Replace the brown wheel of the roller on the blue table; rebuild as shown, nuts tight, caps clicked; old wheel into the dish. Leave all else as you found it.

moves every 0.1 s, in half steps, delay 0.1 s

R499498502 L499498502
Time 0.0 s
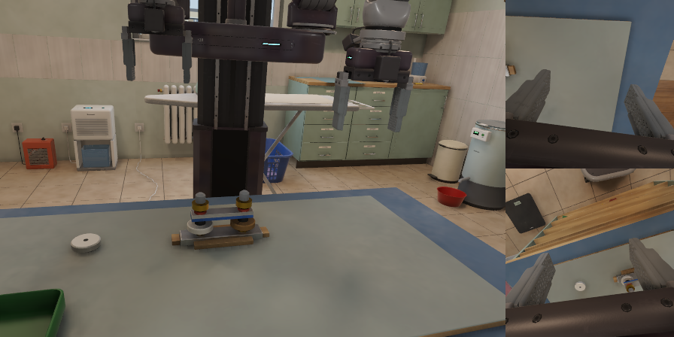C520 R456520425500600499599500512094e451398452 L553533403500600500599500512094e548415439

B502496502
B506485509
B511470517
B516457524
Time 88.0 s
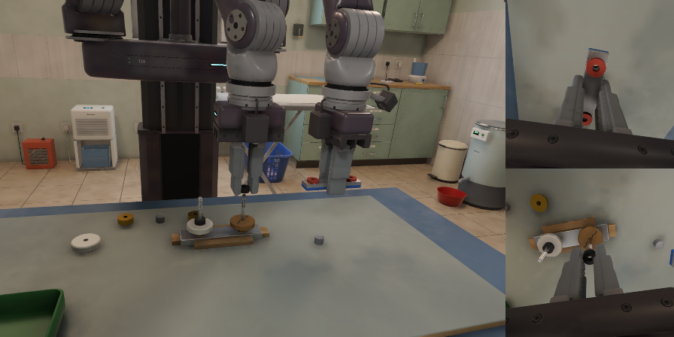C520 R501553375500600500596500527016e465446411 L535554382500600501528501404019e522445427

R480514546 L499496502
R473540558
R472564560
R477572549 L497498501
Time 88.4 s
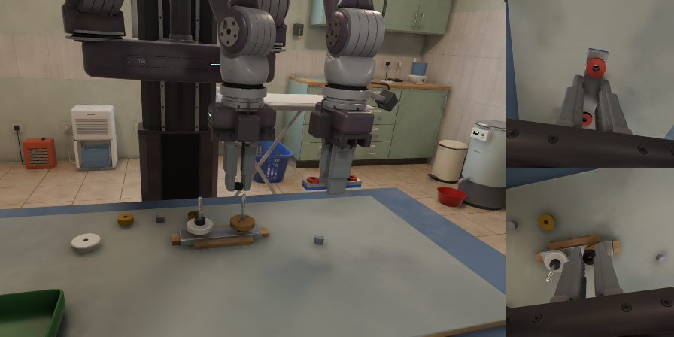C520 R497558385500600500596500527016e466446414 L536554382500600501528501404019e522445427

R484568532
R491554516
R496534505
R497520503
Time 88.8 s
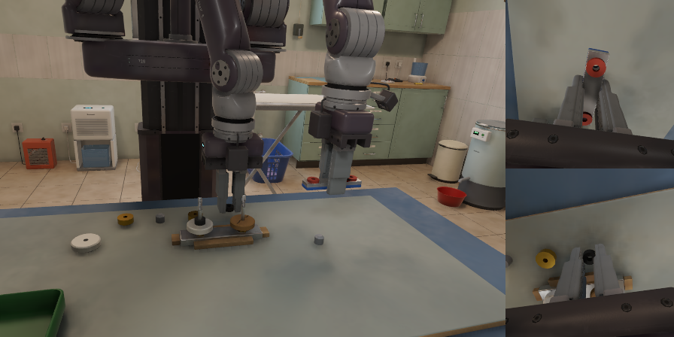C520 R494571390499600501596501527016e468454413 L535554382500600500528501404019e522445427

hold
hold
hold
R499498502500500500535
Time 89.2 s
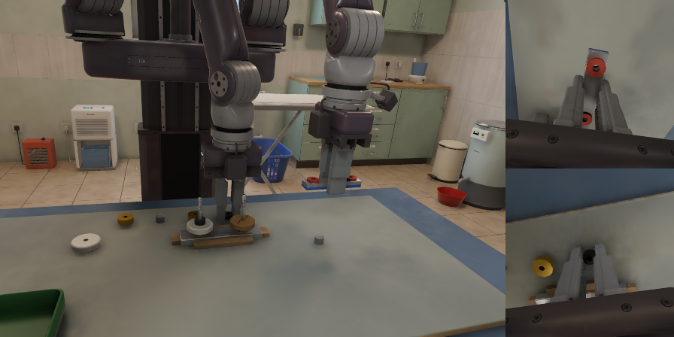C520 R494573390500600500596500527016e469455413 L535554382500600500528501404019e522445427

hold
hold
hold
R499490497
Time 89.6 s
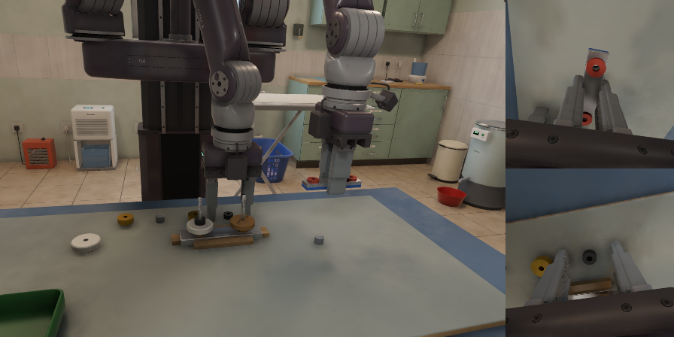C520 R495573390500600500596500527051e469455413 L535554382500600501528501404019e522445427

R501472494
R508458477
R520452452
R527466436
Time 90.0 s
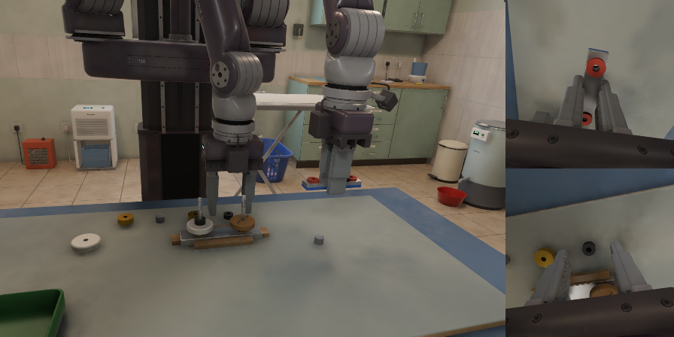C520 R496567387500600500596500527051e467452412 L535554382500600500528501404019e522445427

R526488435
R518508453
R508520477498500499500
R502520496
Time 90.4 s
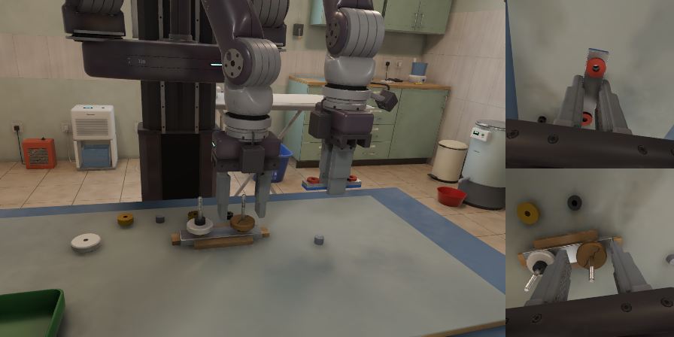C520 R501566375499600501596500527051e468458408 L536554381500600501528501404019e522445427

R498510504
hold
hold
hold
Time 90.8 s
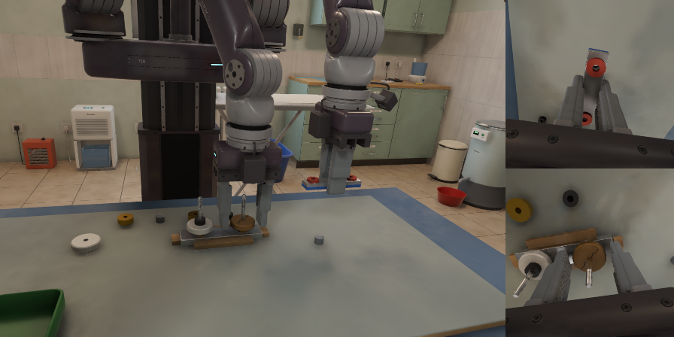C520 R501568375500600500596500527051e468459408 L535554382500600500528501404019e522445427

R497498501500500500460
R497498501500500500460
R497498501500500500461
hold
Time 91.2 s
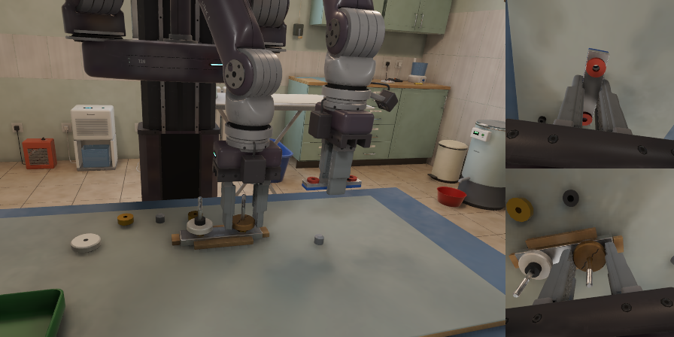C520 R501568375500600500596500527039e468459408 L535554382500600501528501404019e522445427

R497492501
R497482501
R497470501
R497462503
R499458502
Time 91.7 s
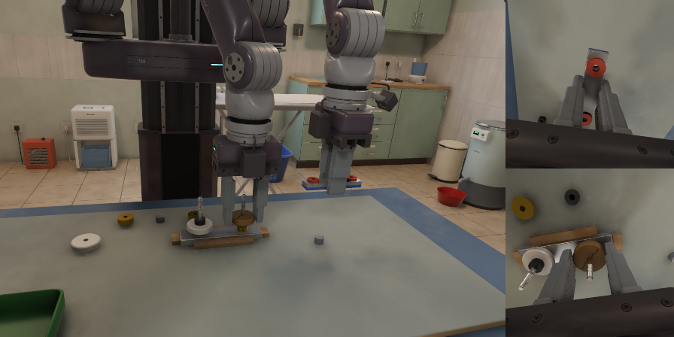C520 R501564375500600500596500527039e467454409 L535554382500600501528501404019e522445427

R499458502
R497458501
R497462501
R497472501
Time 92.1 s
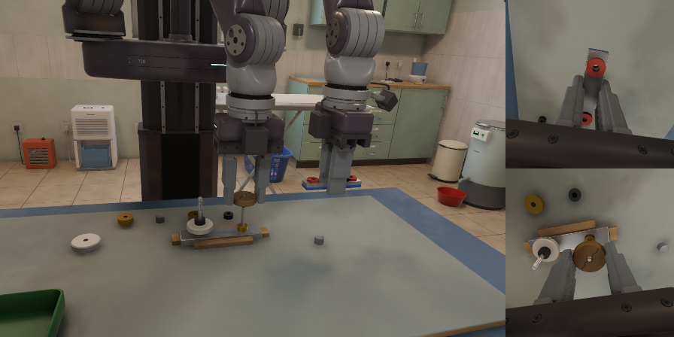C520 R501555375500600500596500527039e466448410 L535554382500600501528501404019e522445427

Re501486498
hold
hold
hold
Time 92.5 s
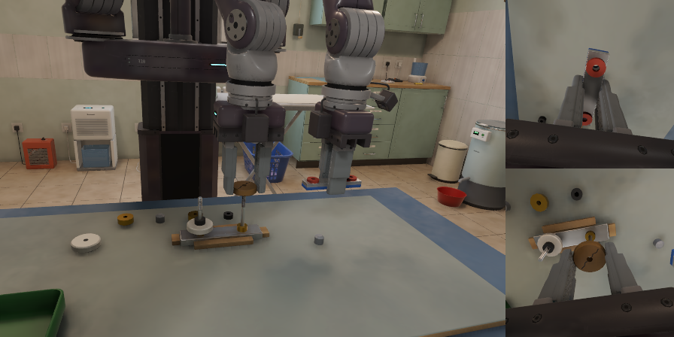C520 R501553375500600500596500527039e466447410 L535554382500600501528501404019e522445427

R487484490
R471474477498500499500
R446484453
R424502433498500499500
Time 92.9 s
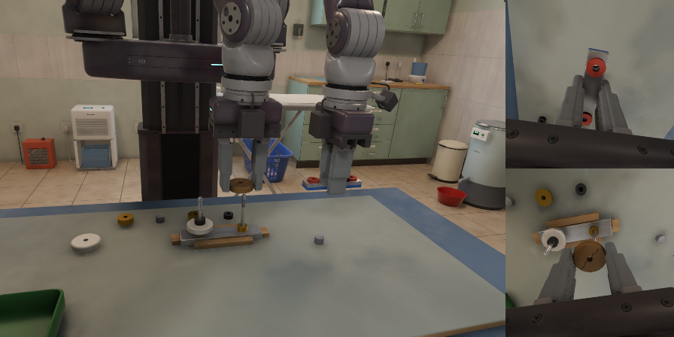C520 R497550371500600499596500527039e462445408 L536554382500600500528501404019e522445427

R414512420498500499500
R413514419496500498500
R413512419496500500500
R413512419496500500500
